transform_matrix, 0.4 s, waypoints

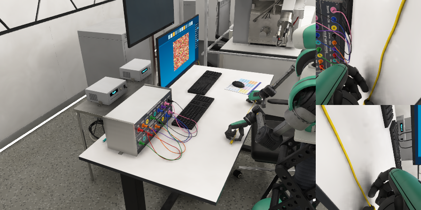R 338 -535 1, -3 -60 -80, 100 -5 0, 8, tips 17 30 106, 18 64 108, 6 43 74, -10 40 66, -21 39 59. L 377 -31 2, 5 68 -73, -100 7 0, 8, tips 17 -31 107, 17 -64 108, 6 -43 74, -10 -40 66, -21 -39 59. Base. Camera 105 1388 1031, 41 -78 -48, -90 -43 -6
right matrix: 0.038 0.999 -0.030 0.338 0.797 -0.048 -0.602 -0.535 -0.603 -0.001 -0.798 0.001; gripper: 0.008; thumb: 0.017 0.030 0.106; index: 0.018 0.064 0.108; middle: 0.006 0.043 0.074; ring: -0.010 0.040 0.066; little: -0.021 0.039 0.059
left matrix: -0.049 -0.998 0.049 0.377 -0.725 0.070 0.685 -0.031 -0.687 -0.002 -0.727 0.002; gripper: 0.008; thumb: 0.017 -0.031 0.107; index: 0.017 -0.064 0.108; middle: 0.006 -0.043 0.074; ring: -0.010 -0.040 0.066; little: -0.021 -0.039 0.059
base: 0.000 0.000 0.000

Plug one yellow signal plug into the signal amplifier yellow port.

right matrix: 0.037 0.999 -0.028 0.339 0.797 -0.047 -0.602 -0.539 -0.603 0.000 -0.798 0.000; thumb: 0.018 0.030 0.106; index: 0.017 0.063 0.108; middle: 0.006 0.044 0.074
left matrix: -0.050 -0.998 0.048 0.375 -0.724 0.069 0.686 -0.033 -0.688 0.000 -0.726 0.002; gripper: 0.009; thumb: 0.019 -0.030 0.107; index: 0.017 -0.064 0.107; middle: 0.006 -0.043 0.075
